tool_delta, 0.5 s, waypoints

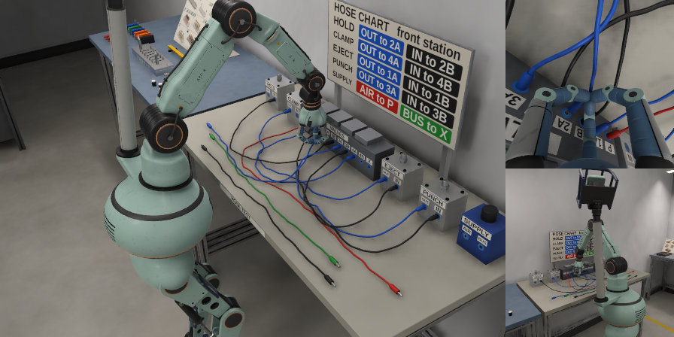R 150 964 1571, 5 100 8, -70 -2 72, 0, tips 0 -8 134, 7 5 133, -7 4 134. Base. Camera 1004, -4 56 83, 100 7 0

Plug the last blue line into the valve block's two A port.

R499500499500500500528t500523477i472483466m529483464 B500500500
